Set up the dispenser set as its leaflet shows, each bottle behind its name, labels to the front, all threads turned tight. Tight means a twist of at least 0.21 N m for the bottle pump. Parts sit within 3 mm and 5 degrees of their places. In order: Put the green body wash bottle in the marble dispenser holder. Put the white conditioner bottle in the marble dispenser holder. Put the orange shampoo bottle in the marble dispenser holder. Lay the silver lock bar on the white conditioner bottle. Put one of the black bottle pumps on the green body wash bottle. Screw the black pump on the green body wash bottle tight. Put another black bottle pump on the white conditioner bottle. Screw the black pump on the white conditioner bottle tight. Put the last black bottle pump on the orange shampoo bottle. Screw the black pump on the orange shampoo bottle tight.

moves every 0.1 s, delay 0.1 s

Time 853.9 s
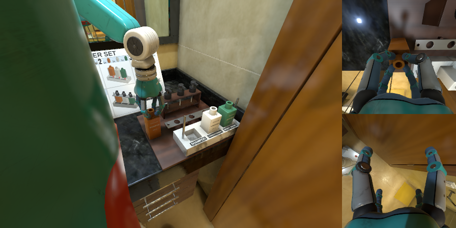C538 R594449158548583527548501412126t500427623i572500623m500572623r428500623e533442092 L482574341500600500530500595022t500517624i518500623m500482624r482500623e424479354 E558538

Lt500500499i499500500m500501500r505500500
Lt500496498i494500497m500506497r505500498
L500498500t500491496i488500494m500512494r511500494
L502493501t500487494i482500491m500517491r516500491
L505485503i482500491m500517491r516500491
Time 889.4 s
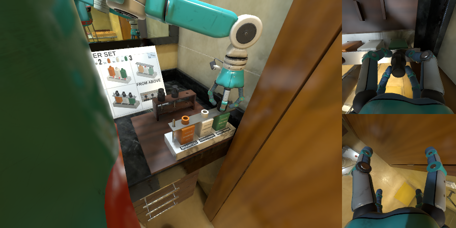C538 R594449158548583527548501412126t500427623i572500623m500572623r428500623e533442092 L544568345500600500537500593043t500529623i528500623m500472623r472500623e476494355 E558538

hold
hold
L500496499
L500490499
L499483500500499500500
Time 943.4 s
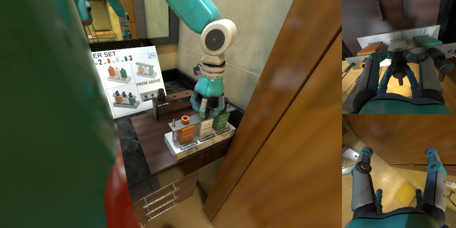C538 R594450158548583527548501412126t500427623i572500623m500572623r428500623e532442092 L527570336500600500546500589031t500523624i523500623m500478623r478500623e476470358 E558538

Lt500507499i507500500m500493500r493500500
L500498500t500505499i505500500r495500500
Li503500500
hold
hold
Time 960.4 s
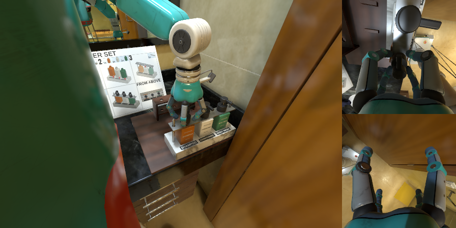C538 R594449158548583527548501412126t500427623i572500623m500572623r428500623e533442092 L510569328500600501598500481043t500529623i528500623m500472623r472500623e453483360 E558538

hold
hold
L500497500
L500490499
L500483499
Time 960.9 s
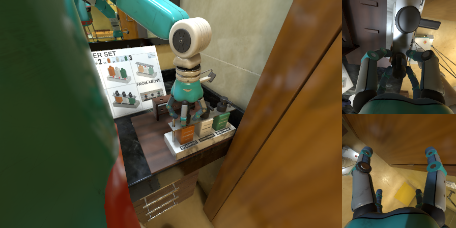C538 R594449158548583527548501412126t500427623i572500623m500572623r428500623e533442092 L510568328500600501598500480044t500529623i528500623m500471623r472500623e453482360 E558538

L500476500499497500500
L500474500499491500500
L499480500499476500500
L500488500499461500500e499495500
L500494500499451500500
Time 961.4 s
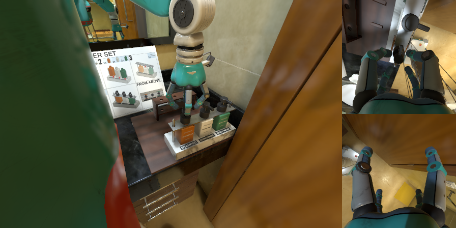C538 R594449158548583527548501412126t500427623i572500623m500572623r428500623e533442092 L510558328500600500599500514044t500529623i528500623m500471623r472500623e451477360 E558538

L500497500499446500500
L499499499499444500500
L500499500500444500500
L500499500500444500500
L500499500500443499500
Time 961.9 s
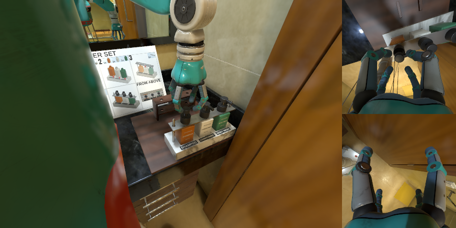C538 R594449158548583527548501412126t500427623i572500623m500572623r428500623e533442092 L510557328499600500541500591044t500529623i528500623m500471623r472500623e450479360 E558538

L499499500499443499500
L499499500499444499500
L500499500499444500500
L500499499499444500500e501504499
L500498500500444500500
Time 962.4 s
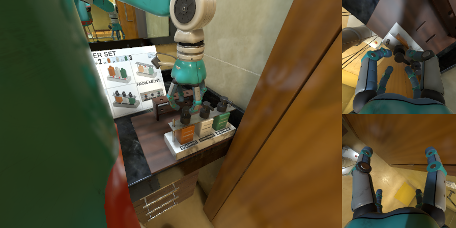C538 R594449158548583527548501412126t500427623i572500623m500572623r428500623e533442092 L510557328499600500442500581044t500529623i528500623m500471623r472500623e449482360 E558538

L500498500500444499500
L499499499499444499500
L499499499499443499500
L500499500499444500500
L500498500499444500500
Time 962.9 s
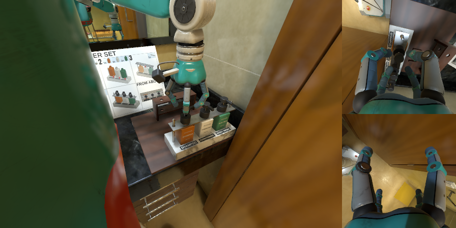C538 R594449158548583527548501412126t500427623i572500623m500572623r428500623e533442092 L510557328500600500400500492044t500529623i528500623m500471623r472500623e447486359 E558538

L499498500500443500500
L500499500500444499500
L500499500499445499500e497505499
L500498500499447499500
L499499500500458500500
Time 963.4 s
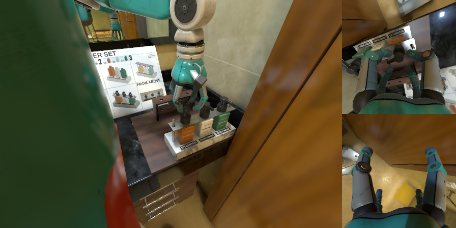C538 R594449158548583527548501412126t500427623i572500623m500572623r428500623e533442092 L510557328500600500455500411044t500529623i528500623m500471623r472500623e446489358 E558538

L500499500500472500500
L500499500500485500500
hold
hold
L499502500
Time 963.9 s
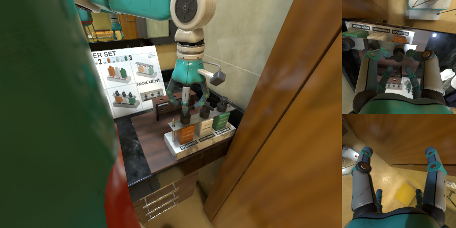C538 R594449158548583527548501412126t500427623i572500623m500572623r428500623e533442092 L510557328500600500480500402044t500529623i528500623m500471623r472500623e446491358 E558538

L499505500
L499511500
L500515500
L500517500
L499517500t500497500i497500500m500504500r503500500
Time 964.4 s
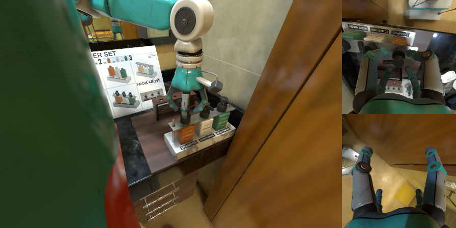C538 R594449158548583527548501412126t500427623i572500623m500572623r428500623e533442092 L510563328499600500480500402044t500529623i528500623m500471623r472500623e446494357 E558538

L500513500t500496500i496500500m500505500r504500500
L500508500i496500500m500505500
Lt500496500i496500500m500505500r504500500
Lt500496500i496500500m500505500r504500500
Lt500496500i496500500m500505500r504500500
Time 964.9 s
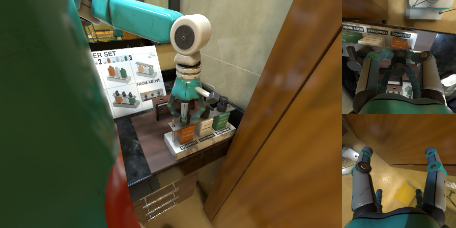C538 R594449158548583527548501412126t500427623i572500623m500572623r428500623e533442092 L510568328500600500480500402032t500523623i524500623m500478623r477500623e446497357 E558538

Lt500496500i496500500m500503500r504500500
Lt500501500i501500500m500500499r504500500
Lt500499500i499500500m500502499r499500500
L499499500500502500500t500495498i492500497m500509497r506500498
L500499500500509500500t500491497i486500495m500514495r511500495
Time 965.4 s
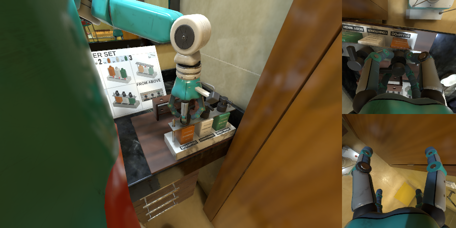C538 R594449158548583527548501412126t500427623i572500623m500572623r428500623e533442092 L510568328500600500479500402029t500522623i523500623m500479623r479500623e446497357 E558538

L500499500500519500500m500514494
L500499500500534500500t500492497
L500499500501546500500
L500499499501552500500i489500495e505488504
L499499499501554500500m500512495
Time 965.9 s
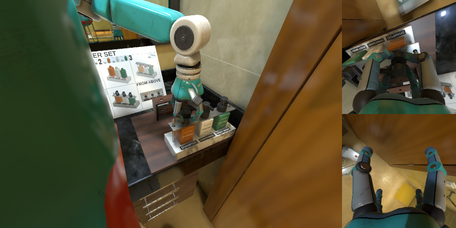C538 R594449158548583527548501412126t500427623i572500623m500572623r428500623e533442092 L510568328500600500424500435027t500521623i521500623m500480623r480500622e447493358 E558538

L499500499501554501500
L499500500501554501500
L500499500500555501500i488500495m500513494r511500495
L499499499500555501500t500491496i487500494m500515493r513500494
L499499499501554500500t500493497i489500496m500513495r510500496
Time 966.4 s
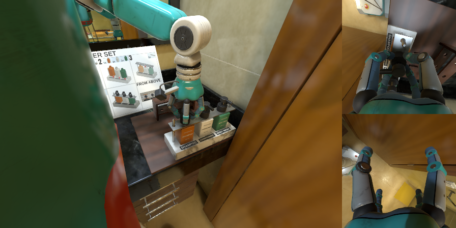C538 R594449158548583527548501412126t500427623i572500623m500572623r428500623e533442092 L510568328500600500404500529027t500521623i521500623m500480623r480500622e450489359 E558538

L499499499501554500500
L500499500501555500500
L500499500501555501500
L499500500501555501500e505491502
L499500500501555501500
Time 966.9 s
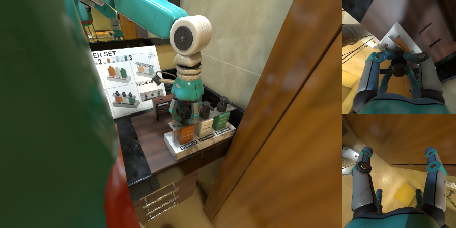C538 R594449158548583527548501412126t500427623i572500623m500572623r428500623e533442092 L510568328500600500474500596027t500521623i521500623m500480623r480500623e452485360 E558538

L499499500501554500500m499512495
L499499500501554500500m499512495
L499499500501554500500t500492496m499513494r511500495
L500499500501555500500t500491496i487500495m499515493r513500494
L500500500501555501500t500492496i489500495m499513494r511500495
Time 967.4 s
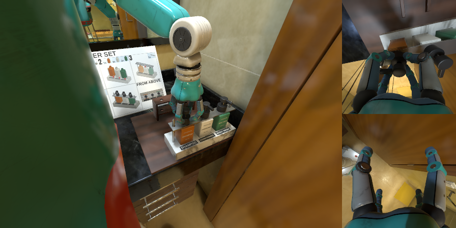C538 R594449158548583527548501412126t500427623i572500623m500572623r428500623e533442092 L510568328500600500567500574027t500521623i521500623m500480623r480500622e454481360 E558538

L500499500501554501500t500492497i490500496m499512495r510500496
L500499500500554500500m499512495
L499500500500551500500i489500495m499512494e505490501
L499499500501540500500i489501496m499512495
L500499500501528500500m499513494
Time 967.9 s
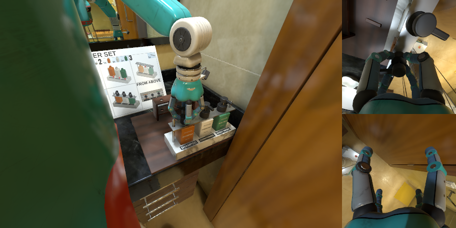C538 R594449158548583527548501412126t500427623i572500623m500572623r428500623e533442092 L510569328500600500600500493027t500521623i521500623m500480623r480500622e457477361 E558538

L500499500500515500500i490501496m498512495r510501496
Li489501496m498512495r510501496
Li489501496m498512495r510501496
Li489501496m498512495r510501496
Lt500494497i492501497m499509496r507501497
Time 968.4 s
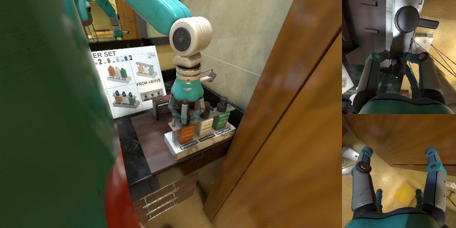C538 R594449158548583527548501412126t500427623i572500623m500572623r428500623e533442092 L510569328500600500598500480027t500521623i521500623m500480623r480500622e457477361 E558538

Lt500498499i497500499m500503499r503500499
Lt500501500i501500500m500499500r499500500
Lt500502500i502500500m500498500r498500500
Lt500503500i503500500m500497500r497500500
Lt500504500i504500500m500496500r496500500
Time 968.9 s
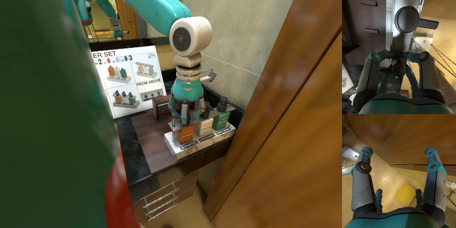C538 R594449158548583527548501412126t500427623i572500623m500572623r428500623e533442092 L510569328500600500598500480033t500524623i524500623m500477623r477500623e457477361 E558538

Lt500505500i505500500m500494500r494500500
hold
hold
hold
Lm500499500
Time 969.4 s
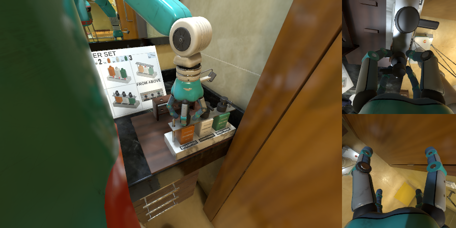C538 R594449158548583527548501412126t500427623i572500623m500572623r428500623e533442092 L510569328500600500598500480042t500528623i528500623m500472623r472500623e457477361 E558538

L500498499
L500496499
L499489500
L499482500500499500500
L500477500500494500500
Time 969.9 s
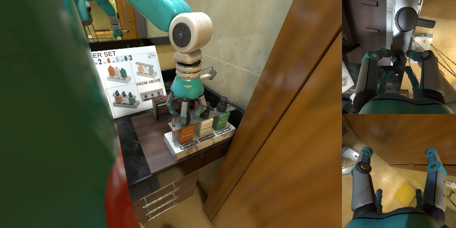C538 R594449158548583527548501412126t500427623i572500623m500572623r428500623e533442092 L510565328500600500598500480043t500528623i528500623m500472623r472500623e456474361 E558538

L500477500500486500500
L500484500500471500500
L499491500499457500500
L499497499499449499500
L500498500499446499500
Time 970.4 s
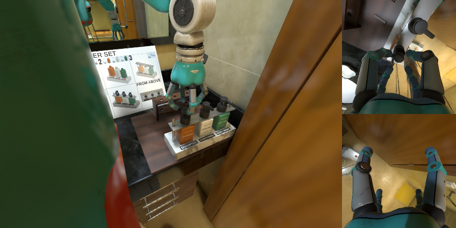C538 R594449158548583527548501412126t500427623i572500623m500572623r428500623e533442092 L510558328500600500592500539043t500528623i528500623m500472623r472500623e453472361 E558538

L500499500499445500500
L500499500499445500500
L500499499499445500500
L499498500500445500500
L499499500500444500500e499503500
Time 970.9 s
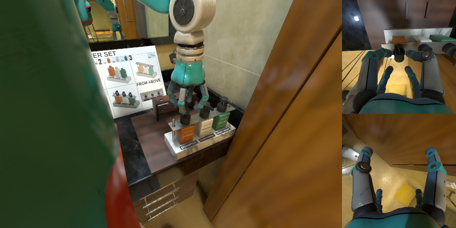C538 R594449158548583527548501412126t500427623i572500623m500572623r428500623e533442092 L510558328500600500516500599043t500528623i528500623m500472623r472500623e452475361 E558538

L500499500499445499500
L500499500499445499500
L500498500499445500500
L499498499499445500500
L500499500500444499500
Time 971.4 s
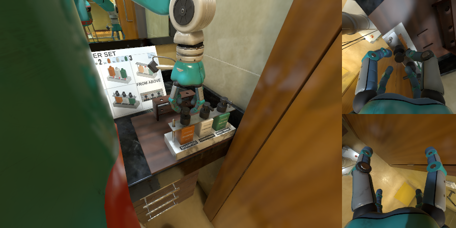C538 R594449158548583527548501412126t500427623i572500623m500572623r428500623e533442092 L510558328500600500424500565043t500528623i528500623m500472623r472500623e451478360 E558538

L500499500500444499500e499503500
L500498500499445500500
L500498500499445500500
L500499500499445499500
L499499500499444499500
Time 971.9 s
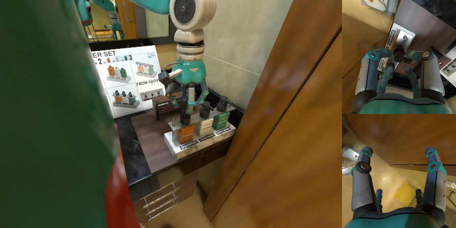C538 R594449158548583527548501412126t500427623i572500623m500572623r428500623e533442092 L510557328500600500405500470043t500528623i528500623m500472623r472500623e449480360 E558538

L499498500499445500500
L499498499499446500500
L500499500500448499500
L500499500500459499500e498501500
L500499500500472500500
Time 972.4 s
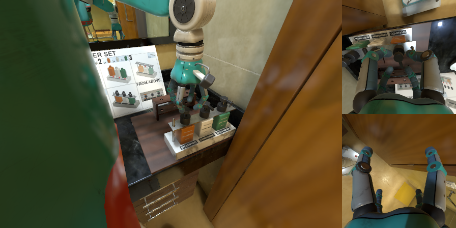C538 R594449158548583527548501412126t500427623i572500623m500572623r428500623e533442092 L510557328500600500467501405043t500528623i528500623m500472623r472500623e448483360 E558538

L500499500500485500500
hold
hold
L499502499
L499505499
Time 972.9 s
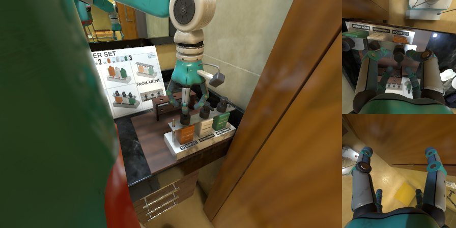C538 R594449158548583527548501412126t500427623i572500623m500572623r428500623e533442092 L510558328500600501480501402043t500528623i528500623m500472623r472500623e448483360 E558538

L499511500
L500515501
L499517500
L499517500t500496500i496500500m500504500r503500500
L500513500499500500500i495500500m500505500r504500500
